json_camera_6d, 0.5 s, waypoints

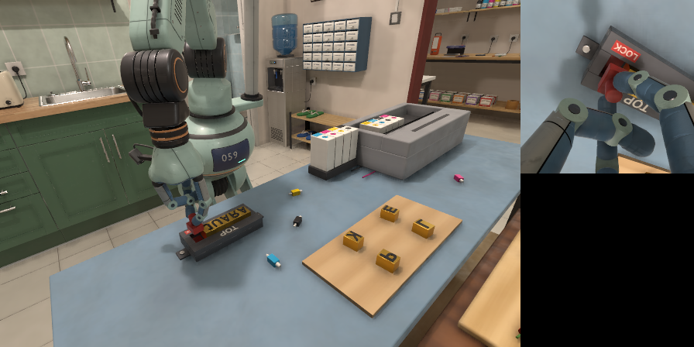R -135 81 510, 7 89 45, 79 -33 52, 23, tips 0 29 102, 13 7 149, -13 7 148. Base. Camera 371, -7 -89 -45
{"arm": {"position": [-0.135, 0.081, 0.510], "rotation": [-0.614, -0.321, 0.721, 0.787, -0.327, 0.524], "gripper": 0.023, "thumb": [0.000, 0.029, 0.102], "index": [0.013, 0.007, 0.149], "middle": [-0.013, 0.007, 0.148]}, "base": [0.000, 0.000, 0.000]}

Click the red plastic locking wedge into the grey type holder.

{"arm": {"position": [-0.135, 0.088, 0.513], "rotation": [-0.563, -0.349, 0.749, 0.826, -0.278, 0.491], "gripper": 0.008, "thumb": [0.000, 0.028, 0.102], "index": [-0.006, 0.007, 0.140], "middle": [0.006, 0.005, 0.139]}, "base": [0.000, 0.000, 0.000]}
